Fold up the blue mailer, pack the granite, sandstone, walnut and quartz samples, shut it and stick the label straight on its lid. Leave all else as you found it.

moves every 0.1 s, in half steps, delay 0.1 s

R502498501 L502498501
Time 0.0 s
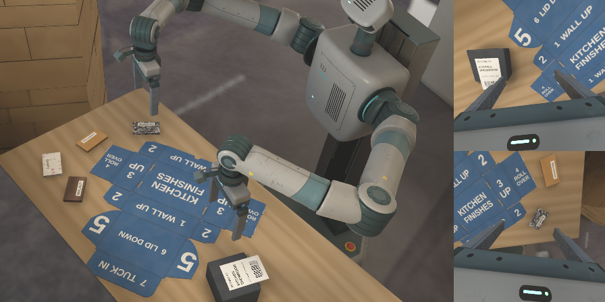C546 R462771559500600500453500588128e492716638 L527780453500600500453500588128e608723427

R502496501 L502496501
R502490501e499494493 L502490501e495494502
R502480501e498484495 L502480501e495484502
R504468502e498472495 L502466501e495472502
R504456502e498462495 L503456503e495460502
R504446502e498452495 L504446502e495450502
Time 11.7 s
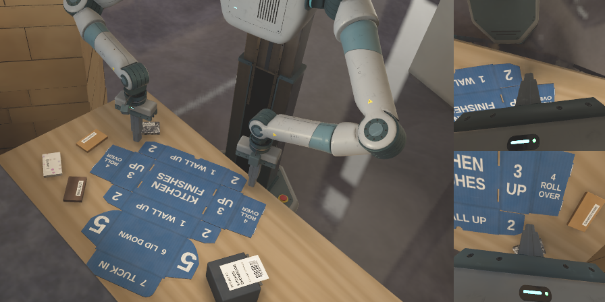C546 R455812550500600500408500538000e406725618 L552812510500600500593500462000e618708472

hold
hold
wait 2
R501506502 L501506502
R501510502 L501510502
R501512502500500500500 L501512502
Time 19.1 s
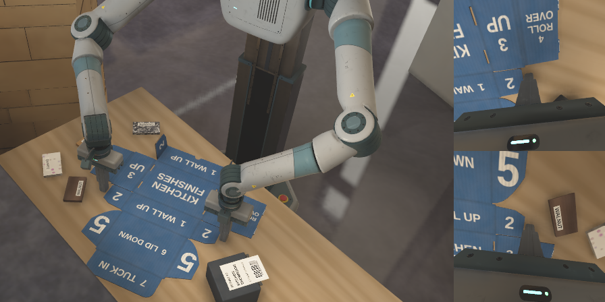C546 R436815500500600500408500538000e420724580 L530815461500600500593500462000e601701469

R512496497 L490496507
R511490498 L492490506
R511480498 L492480506
R512466497 L490468507
R517456496 L488456508
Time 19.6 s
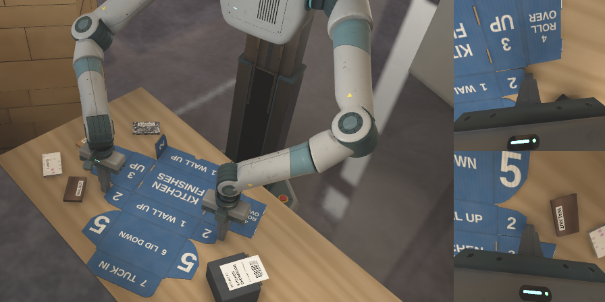C546 R436814499499600501408499538000e419724580 L529814461501600500592499462000e600700468

R523448494 L481448511
R529444493 L475442512
R537442487 L465440516
R539448486 L463446517
R509480499e497488495 L493476504e498486497
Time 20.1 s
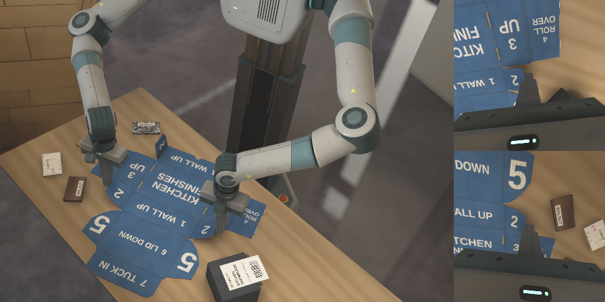C546 R440804498499600500408499538000e418720578 L526804463501600500592499462000e599695467

R470518513 L529516490
R451566521 L550566481
R456592520 L545592484
R485574510 L518574498
R512534499497500499500 L493534504499500503500
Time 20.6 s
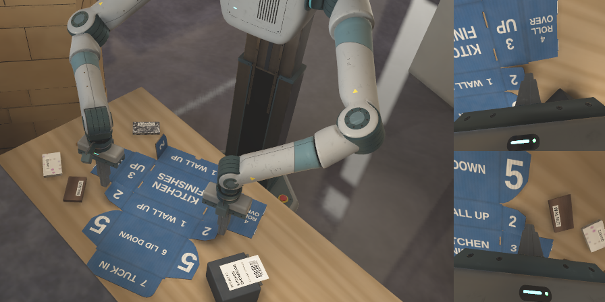C546 R436809499500600500408500538000e418722580 L529809461500600500592500462000e602698468

R525488490493500490500 L476488511504500514500
R532460490489500476500 L470462516510500525500
R535448488486500468500 L466448518512500533500
R543444485485500464500 L458446521515500536500
R550450481487500470500 L452450522511500531500e526492499
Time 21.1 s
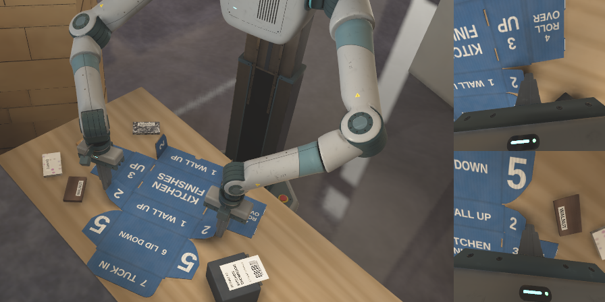C546 R440809498512599495408513538000e417723584 L526809463488599505592513462000e608700469

R554458480491500480500 L448458523509500520500
R558466478494500487500 L444466524503500512500
R559474477 L440474526
R562486478499500498500 L440486526500500500500
R562496478502500503500e529502457 L439496527
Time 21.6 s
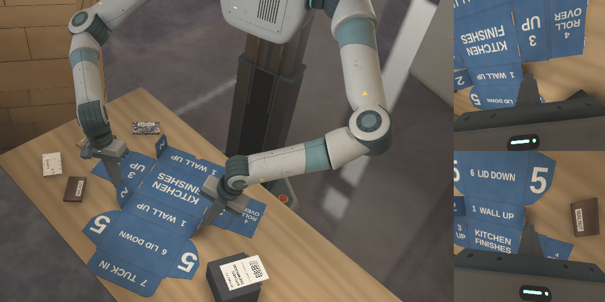C546 R449802494524597490411526537000e417724584 L516802467476597509589525463000e608699468

R562508478e534504453 L440508526499500496500
R558520478502500506500 L443520526497500495500
R551530480502500506500 L451530524497500495500
R545538484502500506500 L458538521497500495500
R534542489503500508500 L468542517497500492500
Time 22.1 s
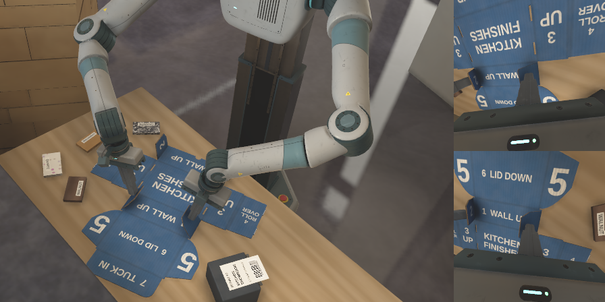C546 R461804489521597491410523537000e423725576 L505804471479597509590523463000e595701469

R526542492504500509500 L477542513496500491500
R517536496504500514500 L484536508494500487500
R509522499504500514500 L492524506493500486500
R499480503503500512500 L499498503
R490432507 L504470499
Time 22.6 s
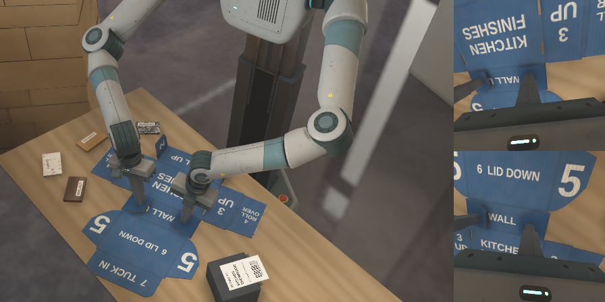C546 R466812487514599494409515538000e430728571 L500812473486599506591515462000e585705472

R485394510 L509450499
R483382518497500502500e452448511 L511440498e512462485
R488400539483500511500 L511440498
R495426561470502520500 L509442499
R502456585455502530500 L511442498
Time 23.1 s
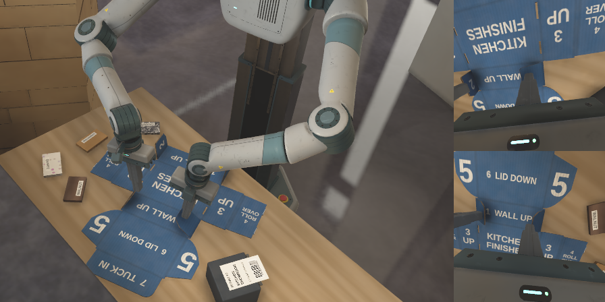C546 R463796489510599492408512538000e423721572 L501805473488599504592513462000e585700470

R509474600446504534510 L511440498502500499513
R515488608440504536506 L513444487507500493500
R520494612436506534508 L515456476515500487515
R524496611434506527500 L517474464524502482500
R524498611434508520500 L514490459527502479500
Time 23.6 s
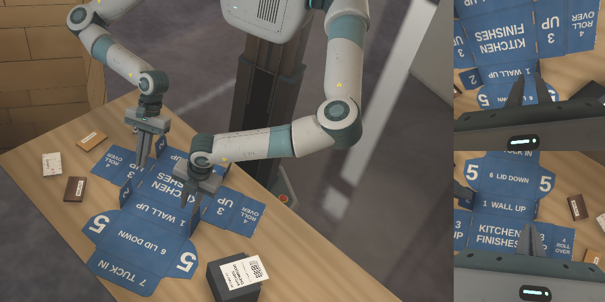C546 R465790510485588455407503537014e413729601 L503793470492599509592510463027e587693468

R526500610433510511520e514570664 L512502461529502478514
R529504611432510503500e520560672 L510508462528502477500
R530508612433510497521e526550675 L510510462528502477514
R533510613433508494500e536540671 L510512464527502479500
R532510611435508493500e541532658 L510512464525502480500
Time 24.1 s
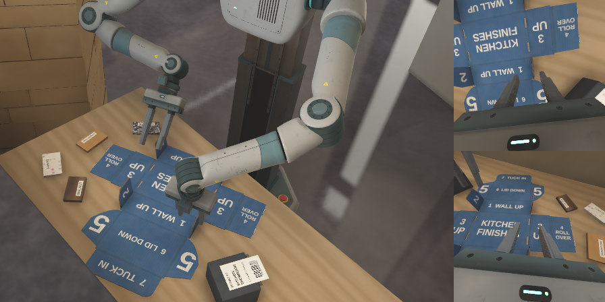C546 R469791531477560423410516540055e417741634 L505794462507596528593504463055e573698472

R529508589448504494500 L509508474519502485500
R522506558
hold
R506500508494500502500
L503500498500500500500
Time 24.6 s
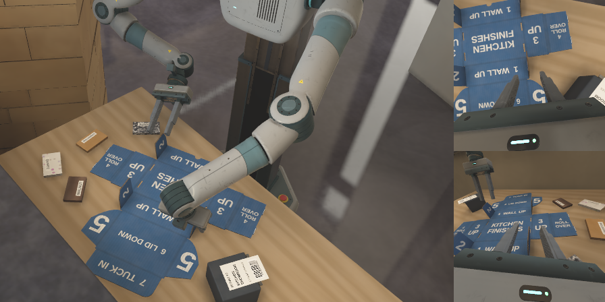C546 R473792544476538410412530536055e422744649 L506796458515591538592500462055e562702477

hold
hold
R501500502
hold
hold
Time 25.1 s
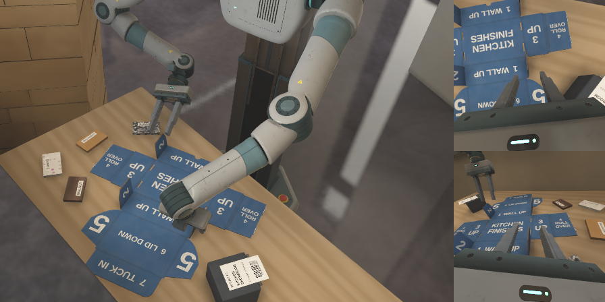C546 R473792544476537410411529536055e422744649 L506796457515591538592500462055e561702477

L504498502
R506498501 L505496504
hold
hold
L504496502
hold
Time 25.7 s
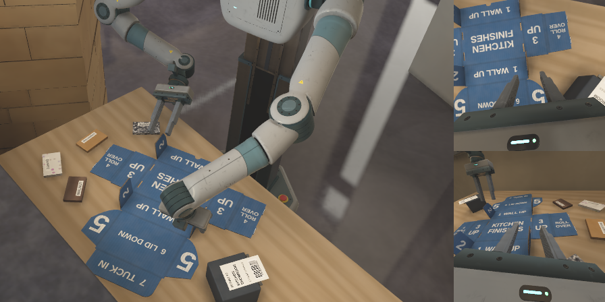C546 R473792544476537410411529536055e422744649 L507796458515591538593500462055e562702477

hold
R500518500 L503520512
R500538500 L505542521
R500558500 L506562530
R500562500e513516491 L504564531
R502552499 L506554527
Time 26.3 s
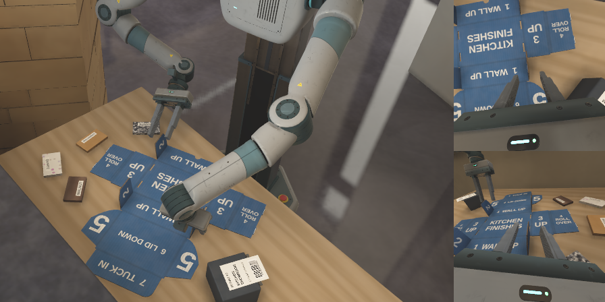C546 R473800544476537410411529536055e424746649 L507803461515591538592500462055e562706479

R504540499 L506540520
R507524500 L506524513
R507514500502500499460 L504512507500500500460
R506506501502500499460 L503504505500500500460
R503502501500500500460 L504500502500500500460
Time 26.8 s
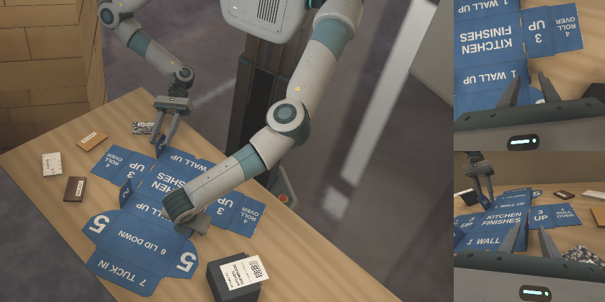C546 R474805544476537410412530536017e426748648 L507809463515591538592500462016e561710480

R501500502500500500483 L504500502500500500484
R501498502503500501500 L504498502498500501500e496494498
R501496497509500496500 L504496502494500502500
R498492494520500494500 L504494502486500504500
R495490489533500488500 L505488504477500508500
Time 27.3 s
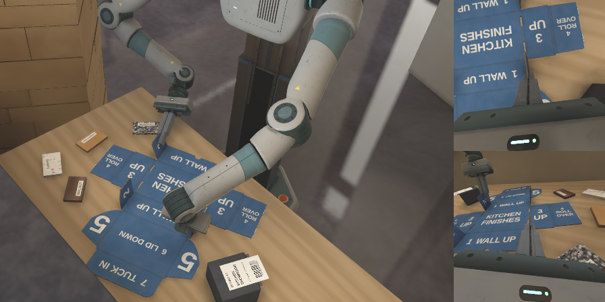C546 R474805543476539411412530537002e425748648 L508809463515592537593500462002e562709479

R493488483544500483500e457466450 L507484507468500514500
R491486480553500479500e450458430 L508480509459500518500
R492488477559500477500e447452410 L509478513453500520500
R493488476564500474500e450448396 L511476517451502521500
R493492476566502473500e453446384 L512476521448502523500
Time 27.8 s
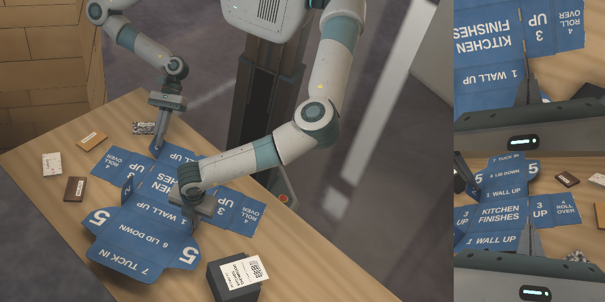C546 R472803539485571431416527546002e415739635 L508805465505599509593499463002e579698470

R492494474569502473500 L512476525446502524500
R492498474569502473500 L513478527444502524500
R489502473571502474500e487456384 L513480530442504525500e523490494
R488506472571504474500e503472390 L514482532440504526500e511514502
R487510470575504471500e518482384 L515486536436504526500
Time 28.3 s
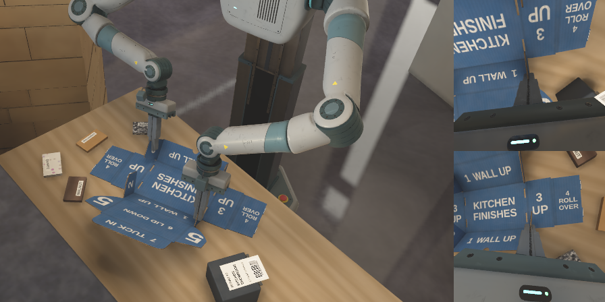C546 R470802534500594467419519556002e409729616 L510801469490596474593499463002e587693467

R489514469578504472500 L516488538430502528500
R490518471576502473500 L514492539428502529500
R491520472570502475500 L514496539428502529500
R493520478556502479500 L513500537432502529500e481626554
R494516484542502487500 L512504535437502525500e500638565
